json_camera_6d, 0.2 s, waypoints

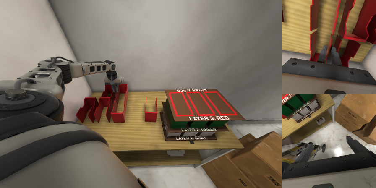R 424 256 65, 11 42 90, 96 20 -21, 110. L -199 -28 742, 0 73 69, -100 -1 1, 17. Base. Head 38 43. Camera 636, 0 -73 -68
{"right": {"position": [0.424, 0.256, 0.065], "rotation": [0.271, -0.886, 0.375, 0.956, 0.202, -0.215], "gripper": 0.110}, "left": {"position": [-0.199, -0.028, 0.742], "rotation": [-0.008, 0.688, -0.726, -1.000, -0.006, 0.006], "gripper": 0.017}, "base": [0.000, 0.000, 0.000], "head": [0.664, 0.751]}

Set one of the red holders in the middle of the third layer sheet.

{"right": {"position": [0.424, 0.256, 0.065], "rotation": [0.271, -0.886, 0.376, 0.956, 0.202, -0.215], "gripper": 0.110}, "left": {"position": [-0.201, -0.024, 0.744], "rotation": [-0.003, 0.685, -0.728, -1.000, -0.003, 0.002], "gripper": 0.016}, "base": [0.000, 0.000, 0.000], "head": [0.664, 0.751]}
